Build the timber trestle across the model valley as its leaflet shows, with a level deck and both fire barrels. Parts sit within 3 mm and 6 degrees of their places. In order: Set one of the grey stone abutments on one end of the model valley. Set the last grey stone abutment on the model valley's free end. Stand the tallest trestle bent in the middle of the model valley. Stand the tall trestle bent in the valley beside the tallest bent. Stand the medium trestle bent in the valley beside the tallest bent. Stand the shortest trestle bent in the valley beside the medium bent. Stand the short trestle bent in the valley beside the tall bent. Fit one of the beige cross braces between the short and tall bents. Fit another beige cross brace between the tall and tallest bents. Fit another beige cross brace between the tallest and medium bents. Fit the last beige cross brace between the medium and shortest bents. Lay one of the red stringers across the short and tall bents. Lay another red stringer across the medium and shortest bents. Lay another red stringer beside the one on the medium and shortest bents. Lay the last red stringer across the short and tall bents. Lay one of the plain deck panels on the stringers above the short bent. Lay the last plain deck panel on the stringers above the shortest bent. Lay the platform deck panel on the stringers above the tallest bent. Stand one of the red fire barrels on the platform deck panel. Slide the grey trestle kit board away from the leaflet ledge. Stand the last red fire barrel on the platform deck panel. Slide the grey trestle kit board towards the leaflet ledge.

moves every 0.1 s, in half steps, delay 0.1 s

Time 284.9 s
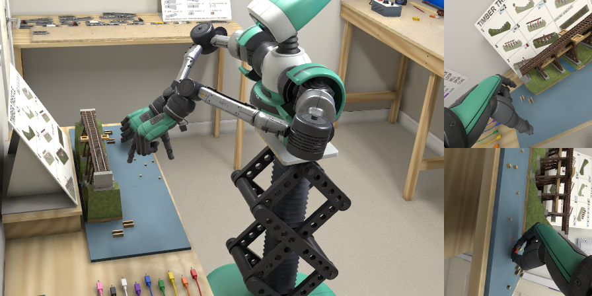C527 R427740727437571531454499411002t515535624i516559626m507544568r490540560l479540555e492671808 L461695611500600500596500530067t516509624i515397624m506457574r490460566l478461560e558656576

hold
R501500502m500500497r500501497l500501498
R501492502
R499480502499500496500
R498464499495502490500t500507498i501491497m500501498r499501499l500501499
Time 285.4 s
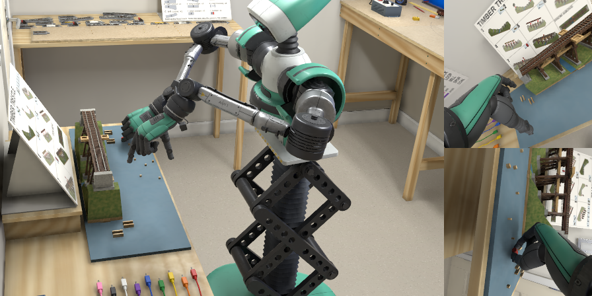C527 R428739728438572531454499411002t515534624i516558626m507544565r491541557l479541552e492670809 L460695611500600500596500530067t516509624i515397624m506457574r490460566l478461560e558656576

R495448494489506480500t500504499i501494498r499502500
R493434488486510471500m500500501r499501501l500500501
R491422472480514463500r500500502
R488414455475516457500t501506498m500499502e473464477
R487416438469516455500t501508498i501493498e464462466
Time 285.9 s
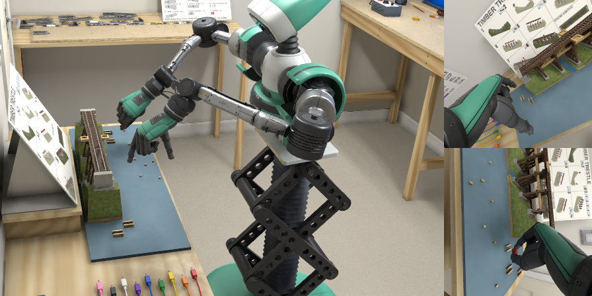C527 R427723722462589524446500416003t515533624i516558625m507544565r490542558l478541553e491663808 L461695611500600500596500530067t516509624i515397624m506457574r490460566l478461560e558656576

R486424427468516455500t501506499i501495499
R487436419468516455500
R486444414466516454500m500500501l501500501
R487452411465516456500r500500501
R485460410463516458500
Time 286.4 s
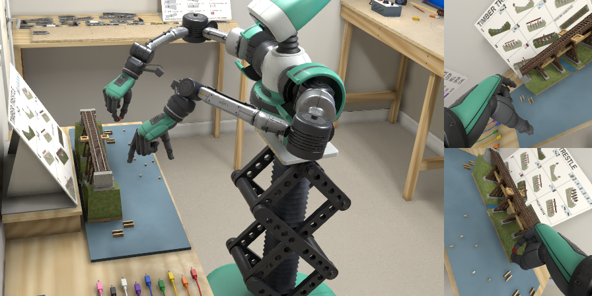C527 R425707701501600499435500424003t515533624i516558626m507544566r490542559l479541553e480658795 L461695611500600500596500530067t516509624i515397624m506457574r490460566l478461560e558656576

R486466408462518459500t501506498i501493498e467502444
R486470408459518461500t501508497i501492497m500500499r500500499l500500499e467508442
R486472406459518463500t501509497i501491497m500500498r500501498e472516446
R486476406459516463500t501510497i501490497l500501498e476526447
R488478413460516467500t501511497i502490497m500501498r500501498
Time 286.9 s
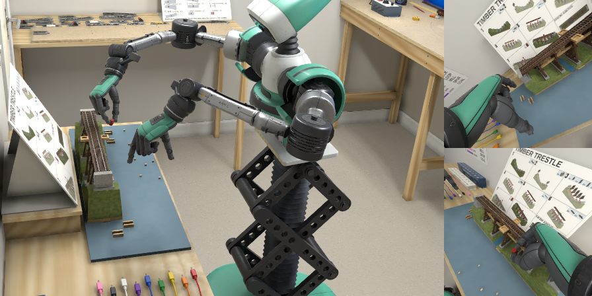C527 R422698676532588464425501434002t515534624i516557626m507544565r490542558l478541553e472661780 L461695611500600500596500530067t516509624i515397624m506457574r490460566l478461560e558657576

R489486424464514473500t501512496i502489496m500501498
R493496439471512479500l500500499
R495508459479508485500r500500499
R498516479486506492500
R500516492t501508498i501493498
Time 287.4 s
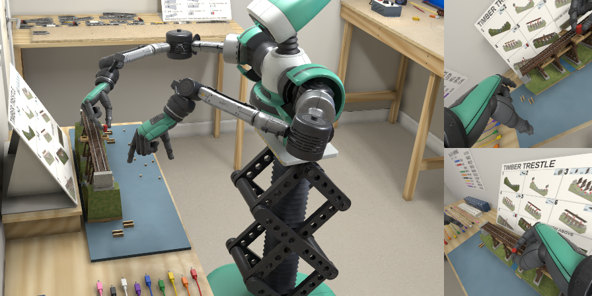C527 R421698661542570443419500441002t515534624i516557626m507545563r490543556l478542551e469668773 L461695611500600500596500530067t516509624i515397624m506457574r490460566l478461560e558657576

R501510498t501505499i501496499m500500501l500500501
Rm500499502r500500502
Rm500499503l501499502
Ri500495498r500499502
hold
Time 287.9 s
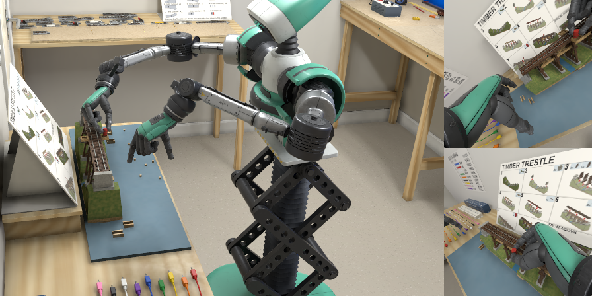C527 R421699661542570442419500441003t515533624i516558626m507544566r490542558l479541553e469669773 L461695611500600500596500530067t516509624i515397624m506457574r490460566l478461560e558657576

hold
R498498501503498503500
R498500501505496506500
hold
R500504500501498502500
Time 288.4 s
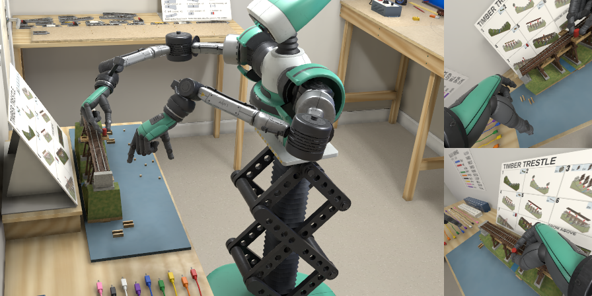C527 R421699661541572444420499440003t515533624i516558625m507544566r490542559l479540553e469669772 L461695611500600500596500530067t516509624i515397624m506457574r490460566l478461560e558657576

R499504502
R499506502
R500506500
hold
R502504501
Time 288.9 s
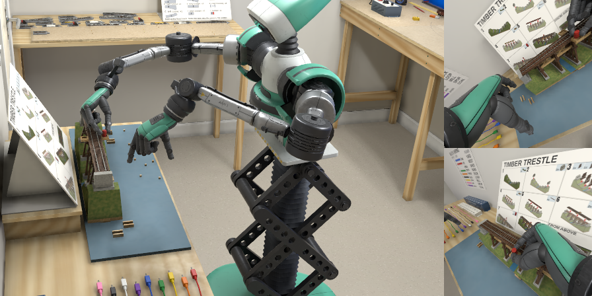C527 R420701661541572444420499440003t516533624i516558625m507544566r490542559l479540553e469669772 L461695611500600500596500530067t516509624i515397624m506457574r490460566l478461560e558657576

hold
R500502500
hold
hold
hold
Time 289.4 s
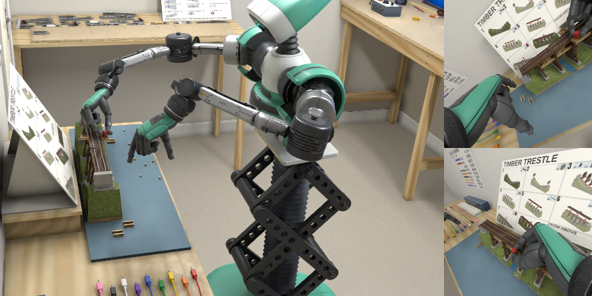C527 R421701661541572444420499440003t516533624i516558625m507544566r490542559l479540553e469670772 L461695611500600500596500530067t516509624i515397624m506457574r490460566l478461560e558657576

hold
R500498500
R500496500
R500494500
R502494501
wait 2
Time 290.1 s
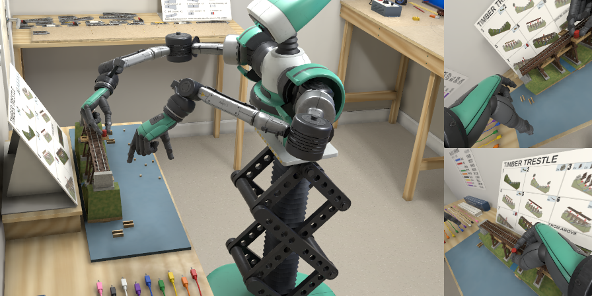C527 R421700661541572444420499440003t516533624i516558625m507544566r490542559l479540553e469669772 L461695611500600500596500530067t516509624i515397624m506457574r490460566l478461560e558657576

R500498500t499506498m500500501r500500501l500500501
hold
hold
hold
R502500501
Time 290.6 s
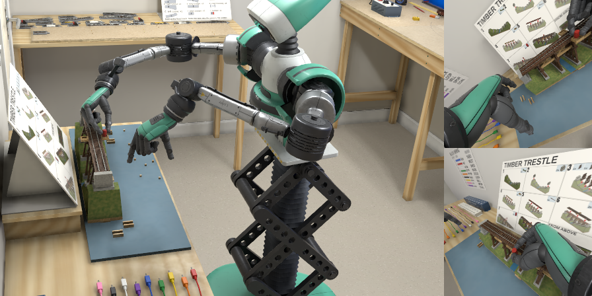C527 R421700661541572444420499440002t515534624i516558625m507544567r490542559l478540554e469669772 L461695611500600500596500530067t516509624i515397624m506457574r490460566l478461560e558657576

R502502501
R500504500
R500504500
R500504500
hold
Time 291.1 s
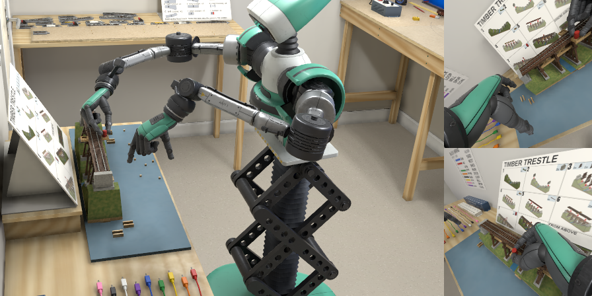C527 R421701661541572444420499440002t515534624i516558625m507544567r490542559l478540554e469670772 L461695611500600500596500530067t516509624i515397624m506457574r490460566l478461560e558657576

hold
hold
hold
R502500501
hold
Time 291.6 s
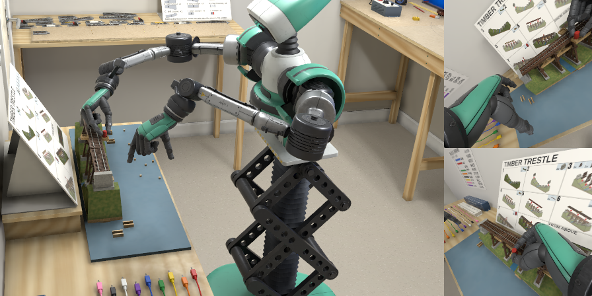C527 R421701661541572444420499440002t515534624i516558625m507544567r490542559l478540554e469670772 L461695611500600500596500530067t516509624i515397624m506457574r490460566l478461560e558657576

hold
hold
R500498500
R500496500
R500494500t502506499i501495499
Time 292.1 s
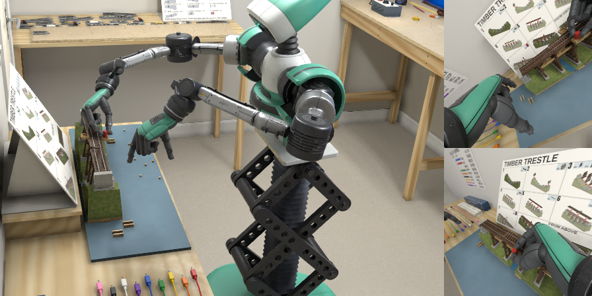C527 R421701661541572444420499440002t515534624i516558625m507544567r490542559l478540554e469670772 L461695611500600500596500530067t516509624i515397624m506457574r490460566l478461560e558657576

R502494501
hold
hold
hold
hold
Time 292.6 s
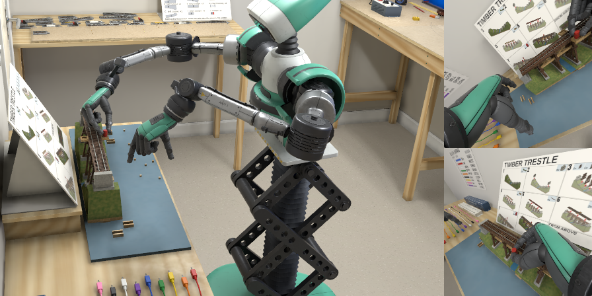C527 R421700661541572444420499440002t516534624i516559626m507544567r490542559l478540554e469669772 L461695611500600500596500530067t516509624i515397624m506457574r490460566l478461560e558657576

R502500501
R502502501
R500504500
R500504500
Rt500505498
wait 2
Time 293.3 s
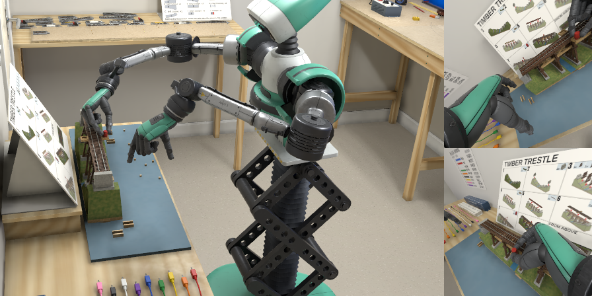C527 R421701661541572444420499440002t516534624i516559626m507544567r490542559l478540554e469670772 L461695611500600500596500530067t516509624i515397624m506457574r490460566l478461560e558657576

R500502500
R500504500
hold
hold
hold
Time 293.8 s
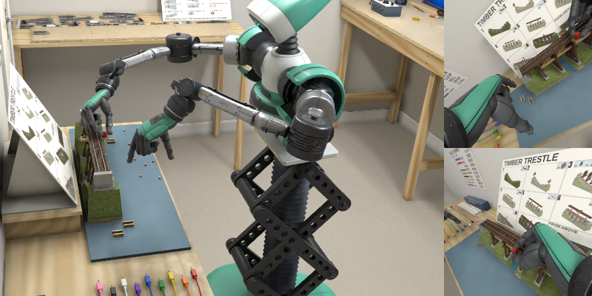C527 R421701661541572444420499440002t515534624i516559626m507544567r490542559l478540554e469670772 L461695611500600500596500530067t516509624i515397624m506457574r490460566l478461560e558657576

Rt500503499i500497499
Rt500500501i500499500
Rt500499500i500501500
Rt500498500i500502500
Rt500498499i500503499
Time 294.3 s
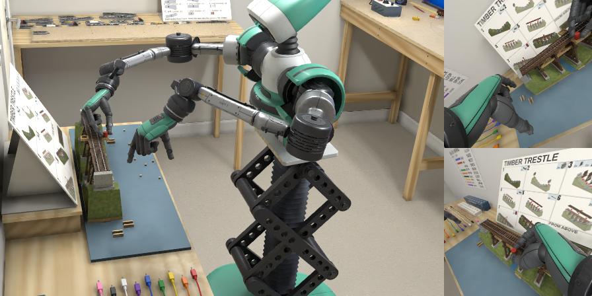C527 R421701661541572444420499440005t515532624i516560626m507544567r490542559l478540554e469670772 L461695611500600500596500530067t516509624i515397624m506457574r490460566l478461560e558657576

Rt500497500i500503500
Rt500492500i499510500m500500502r500500502l500500502
Rt500486500i499514500
Rt500482500i499517499m499501503
Rt500481500i500517499m499500502r500500502l500500502
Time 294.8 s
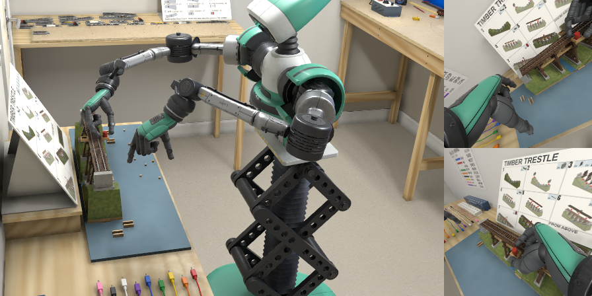C527 R421701661541572444420499440025t515519624i515574625m507544569r490542561l478540556e469670772 L461695611500600500596500530067t516509624i515397624m506457574r490460566l478461560e558657576

Rt500481500i500518500m500499505
Rt500481500i500518500m500499504r500500502
Rt500482499i500515500r499500502l500500501
Rt500486498i500514498l500500501
Rt500492499
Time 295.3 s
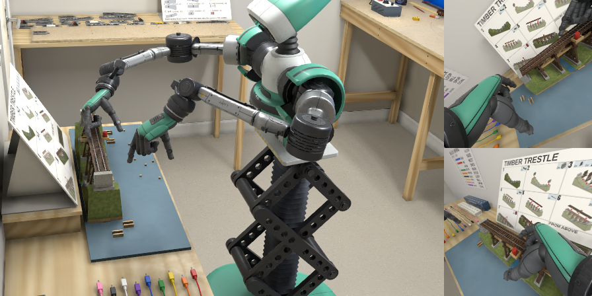C527 R421701661541572444420499440066t515491624i515600625m506544574r490541564l478540558e469670772 L461695611500600500596500530067t516509624i515397624m506457574r490460566l478461560e558657576

Rr500499501
Rl501499501
hold
Rr500499501
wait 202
L501498498
R500492500 L495496488501500498500
R499482502 L489496474
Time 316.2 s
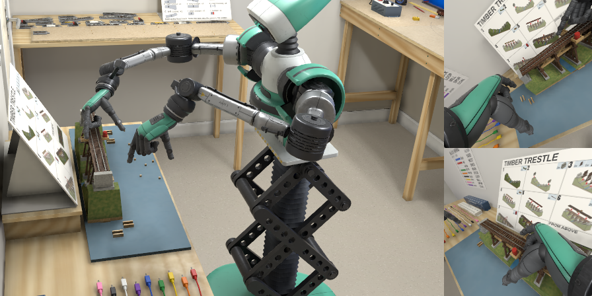C527 R421701661541572444420499440072t515487623i515605624m506544574r490540566l479539559e469670772 L461694611500600500596500530067t516509624i515397624m506457574r490460566l478461560e558657576

R499468504e499478502 L479508450501500496500
R497462512504502501500 L471526429502500492500
R484472539510504503500 L460542409503500490500
R471494569517506505500 L455556399503500490500
R459512596523508507500 L450568400503500490500
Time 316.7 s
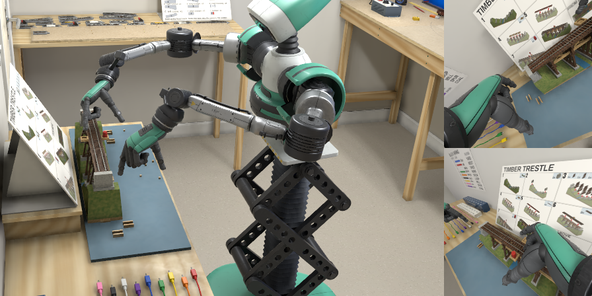C527 R419695666539575447419500441072t515487623i515605624m506544574r490540566l479539559e470665776 L454700594506600503595494529067t516509624i515397624m506457574r490460566l478461560e555658577

R455520610524510509500 L448578407503500488500
R453526615527510508500e517484542 L449590420503500490500
R453528615529510509500e514482536 L449598433501500490500
R452528613529510507500e513486527 L456598451500500492500e433526528
R452530613529510507500e510492522 L461586470500500494500
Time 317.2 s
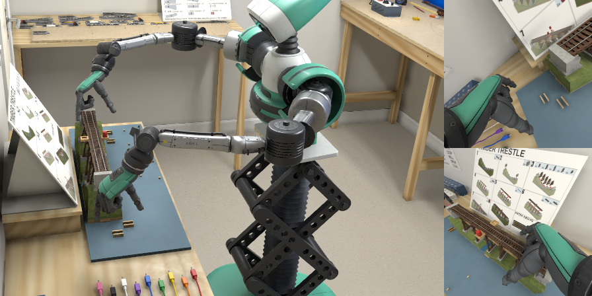C527 R407702694529588462414507449072t515487623i515605624m506544574r490540566l479539559e474661786 L442722573516598506594483529067t516509624i515397624m506457574r490460566l478461560e539665582

R452534611527510506500e508494517 L472566483501498496500
R454538612528510504500 L481550492
R455546610528510504500 L490532497500500500500
R457550604530510505500 L496518499
R458564598530510503500 L500508500
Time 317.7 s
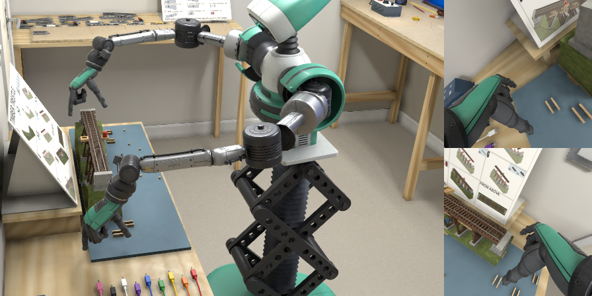C527 R395712723523596482410514460072t515487623i515605624m506544574r490540566l479539559e476662789 L437735570520598507593479529067t516509624i515397624m506457574r490460566l478461560e532670587

R461574589529510502500
R471580569527508502500e491514483
R480578546522508502500e489510480
R489564524516506503500e491514483
R495550509510504501500e494516486
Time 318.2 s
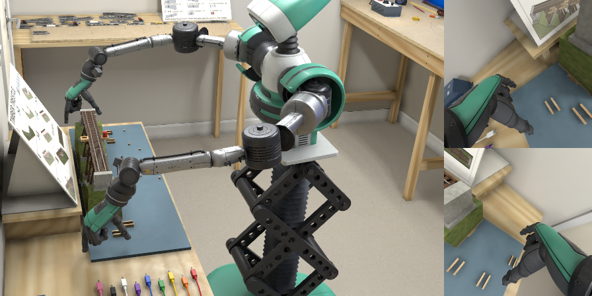C527 R387731742521598502407521471072t515487623i515605624m506544574r490540566l479539559e474665785 L436736570519598507594480529067t516509624i515397624m506457574r490460566l478461560e532670586

R498532501506502502500
R500520500
hold
hold
hold
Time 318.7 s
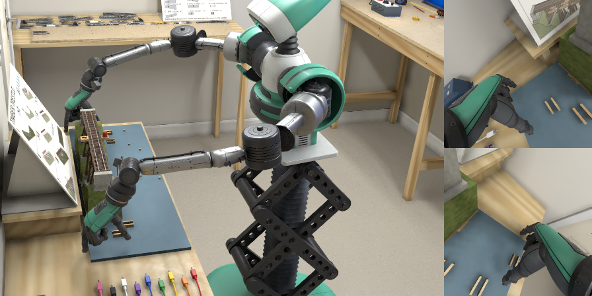C527 R386737743520598505406521473072t515487623i515605624m506544574r490540566l479539559e473667784 L437736570519598507594480529067t516509624i515397624m506457574r490460566l478461560e532670586

hold
hold
hold
R500500500
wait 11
R500502500 L500502500
R500506500 L500506500
R500508500 L500510500
R500510500 L500512500
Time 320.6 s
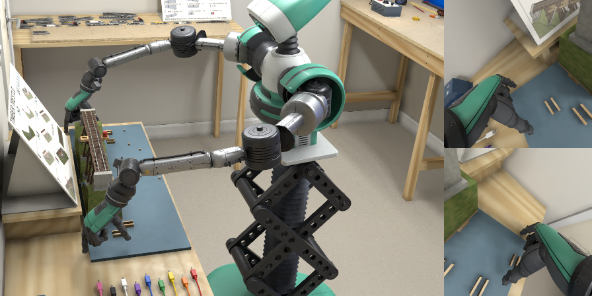C527 R386738742520598505406521473072t515487623i515605624m506544574r490540566l479539559e473668784 L436737570519598507594480529067t516509624i515397624m506457574r490460566l478461560e532670587

R502508501 L502510501
R506504502 L506504502
R508500502 L508500502
R508500502 L508498502
R508500502 L507498504
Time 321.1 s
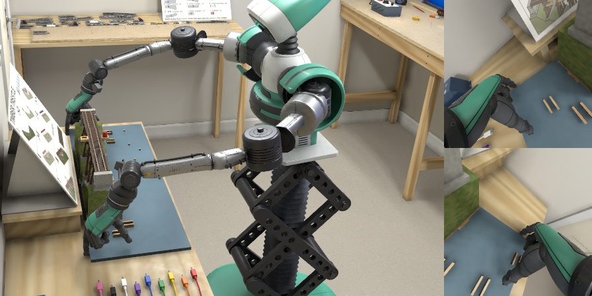C527 R387739743520598505406521473072t515487623i515605624m506544574r490540566l479539559e474668785 L438739570519598507594480529067t516509624i515397624m506457574r490460566l478461560e533671586

R508500502 L508498502
R508498502 L508500502i500501501
R508498502 L508500502
R510498503 L510500503i501504501
R510500503 L510500503i501505502
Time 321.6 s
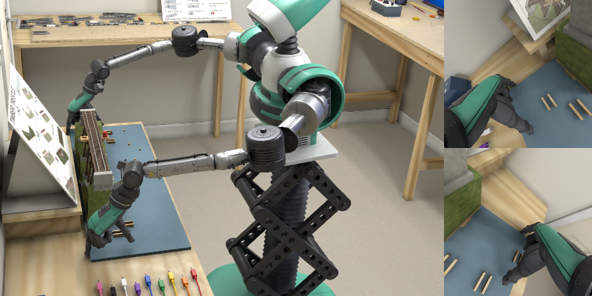C527 R389739743520598505406521473074t515487623i515609622m506544574r490540566l479539559e475668787 L439739571519598507594480529069t516509624i515394623m506457574r490460566l478461560e535670585

R510500503i501494502 L512500503i501506502
R512498503 L513500504i500507503
R512498503i501491503 L513500504i500509503
R512498503i500489504 L512500503i500512504
R510498503i500487504 L512500503i500513504
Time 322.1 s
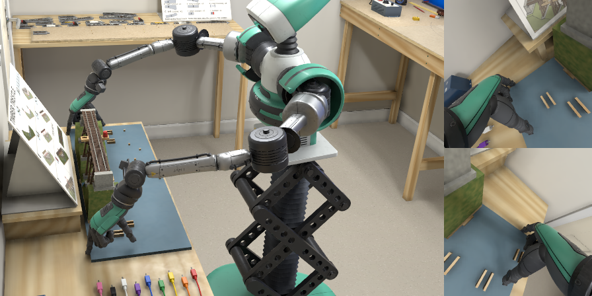C527 R390739743520598505406521473076t515487623i516612621m506544574r490540566l479539559e476667789 L440739571519598506594480529070t516509624i515392623m506457574r490460566l478461560e537670584

R510498503i500485505 Li501513504
Ri500483505 Li501514504
Ri500482505
hold
hold
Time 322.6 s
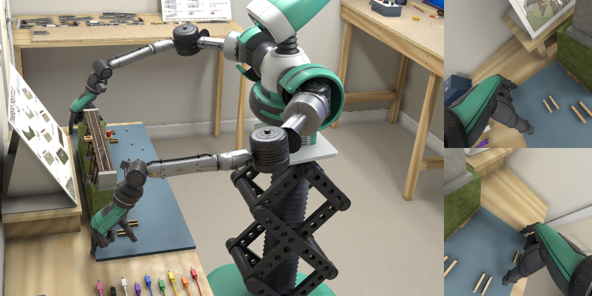C527 R390739743520598505406521473072t515487623i515605624m506544574r490540566l479539559e476667789 L440738571518598506594480529065t516509624i515401626m506457574r490460566l478461560e537670584

hold
Li500504501
hold
Li500503501
Li500503501
Li500502501
hold
hold
Li500503500
Li500502500
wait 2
Li500501500
hold
Li500500499
hold
Li500499499
Li500498499
Li501497499
Li501497498
Li501496498
Li500496498
Li500496498
Li500496498
Li500496498
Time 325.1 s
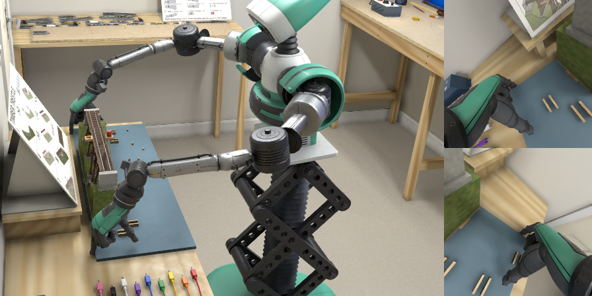C527 R390739744520598505406520473072t515487623i515604624m506544574r490540566l479539559e476667789 L441739571519598507594480529068t516509624i515396624m506457574r490460566l478461560e537670583

Li500496498
Li500496498
Li500496498
Li500495498
hold
Li499497498
Li500501500
Li500502501
hold
Li500501500
hold
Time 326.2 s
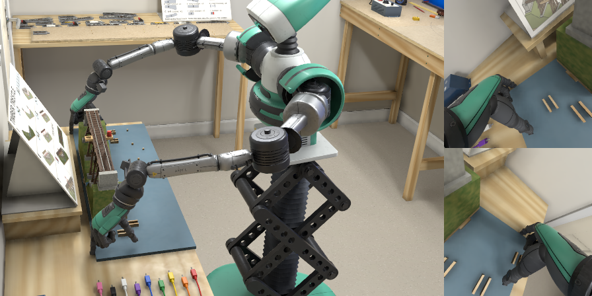C527 R390739743520598505406520473072t515487623i515604624m506544574r490540566l479539559e476667789 L441739571519598507594480529067t516509624i515396624m506457574r490460566l478461560e537670584

hold
hold
R508500502 L506498502
R512500503i501487503 L508498502
R517498505 L513496504i500502501
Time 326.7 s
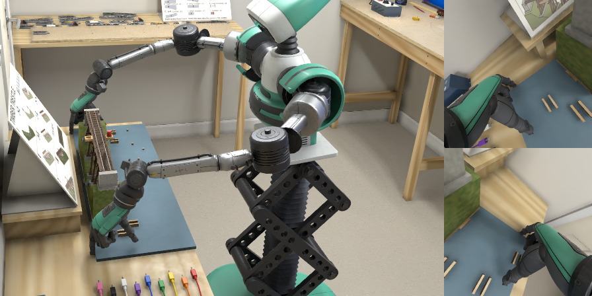C527 R391739744520598505406520473072t515487623i515604624m506544574r490540566l479539559e476667789 L441739572519598507594480529068t516509624i515396624m506457574r490460566l478461560e538670583

R523498507 L520496504
R527498508 L525498505i500505502
R531498509 L529498509i500508503
R535498510 L535500510i500510503
R538498511i500488503 L536498511i500511504
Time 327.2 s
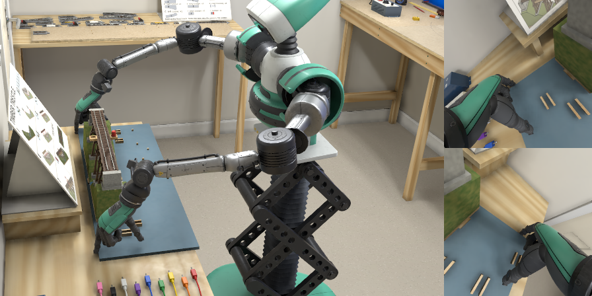C527 R396739745520598505406520473071t515487623i516603624m506544574r490540566l479539559e479667795 L446739573519598506594480529070t516509624i515392623m506457574r490460566l478461560e543669581

R538498511 L537498509i500512504
R538498511 L537498509i500513504
R536498511 L538500511i500513504
R536500511e518488522 L538500511i501512504
R538500511e518490522 L538500511i501512503
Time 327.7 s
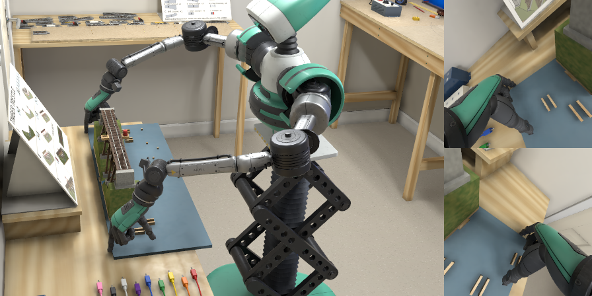C527 R404739748520598505406520473070t515487623i516602625m506544574r490540566l479539559e484666801 L454739575519598506594480529068t516509624i515396624m506457574r490460566l478461560e551669578

R538498511 L538500511i501512503
R538500511i500490502 L536500511
R535498510 L535498510
R531500509 L531498509i500508502
R527498508 L529498509i500507502
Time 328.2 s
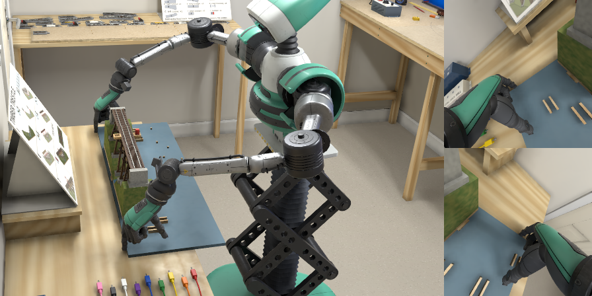C527 R411739750520598505406520473069t515487623i515599625m506544574r490540566l479539559e489665806 L461739578519598506594480529066t516509624i515400625m506457574r490460566l478461560e558668576

R523498507 L523498507
R517498505 L517500505i500507502
R513500504 L513500504
R510500503
L510500501
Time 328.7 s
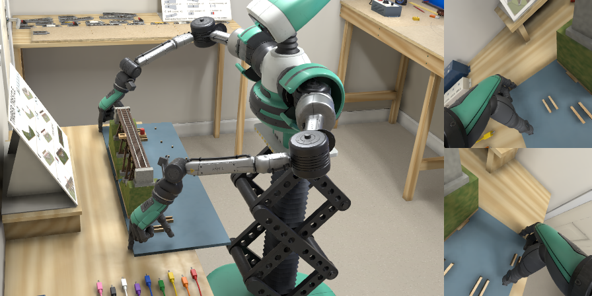C527 R414739751520598505406520473070t515487623i515600625m506544574r490540566l479539559e491665808 L464739579519598506594480529066t516509624i515398625m506457574r490460566l478461560e561668576

R508498502i500491502 Li500507502
hold
L506500502i500507502
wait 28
Li499507502
hold
hold
hold
hold
Li500507502
hold
hold
hold
Li501507502
hold
hold
Li500508502
hold
hold
Ri501490502
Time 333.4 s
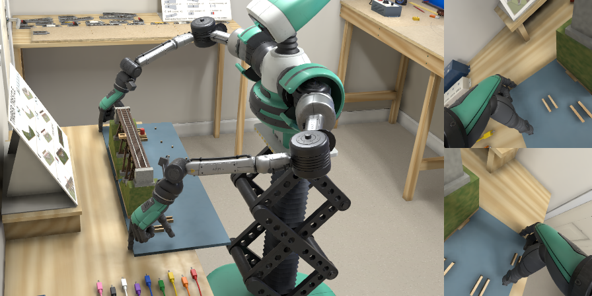C527 R414739751520598505406521473070t515487623i516601625m506544574r490540566l479539559e491665809 L464739579519598507594480529067t516509624i515397625m506457574r490460566l478461560e561668575

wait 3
Ri500490502
Li500509502
hold
hold
R500498500 L500498500
R494496498 L494496498e485492502
R494490498 L494490498
R498482499 L498480499
R502468501 L502466501499502502500i500504501
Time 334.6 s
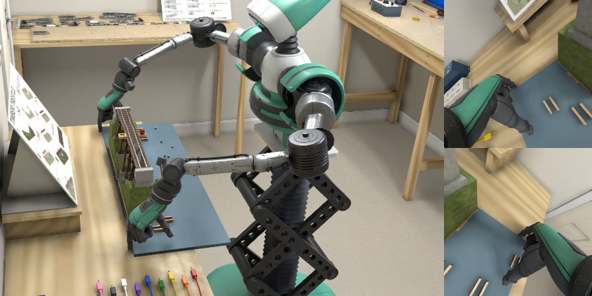C527 R413738750520598505406521473068t515487623i516596626m506544574r490540566l479539559e490664808 L463738578519598507594480529065t516509624i515402626m506457574r490460566l478461560e559667576

R504454501499498502500t500508501i499496501 L501452502498508506500i500501500
R502432499498494508500t500513501i499504499 L495432509495520515500i500494499
R502416499497490512500t500516501i499507499 L486418519495530524500i500493499
R507398498495486515500t500514500 L470410537497540532500i500494499
R510388495493484517500t500505501i500497500 L453412553497546537500
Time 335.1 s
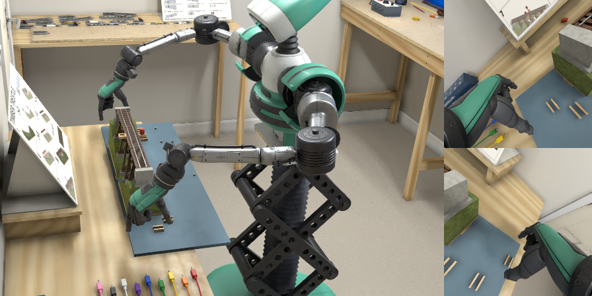C527 R413723750514599504406515468054t515502624i515597626m506544574r490540566l479539559e495662812 L461723581508600502599492515066t516509624i515399625m506457574r490460566l478461560e565664575

R513394491494486515500t500516501i501479501m500500498r500501498l500500499 L438426569501550538500
R516412488494488513500t500503500i500499499m500500501r500501500l500500501 L427444576505550539500
R517436486495490509500i500500498m500500501 L420460580509550538500
R514456488496492507500i500505498r500500501 L418468580512548537500e447512509
R509480492 L426478572513542533500
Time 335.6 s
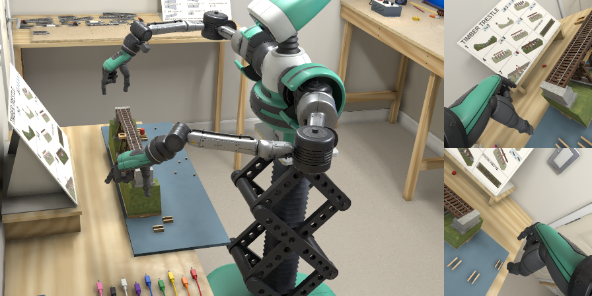C527 R417701748502600500410502457042t515510624i515591626m506544574r490541566l478539560e501660816 L443707599476597508593525472067t516509624i515398625m506457574r490460566l478461560e557665576

R505498497i500494500 L438486563512536529500
R502506501t501514499i501485500m500500498r500500499l501500499 L452496548510528522500
Rt499500500i500497500m500499500r500499500l501500500 L464502535510520515500
Rt500498500i500501500m500499500 L478506518507512511500
Ri499505500m500500501 L489508507505508506500
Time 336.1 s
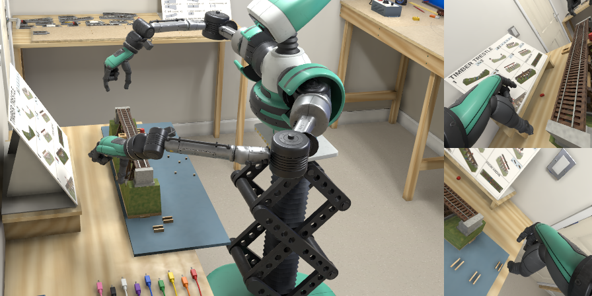C527 R418700747501600500410501456032t515515624i516581625m506543574r490540566l479539560e501660816 L429704613462589524576545453067t516509624i515398625m506457574r490460566l478461560e547672580

L498506501
hold
hold
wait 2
B503500500
B510500500
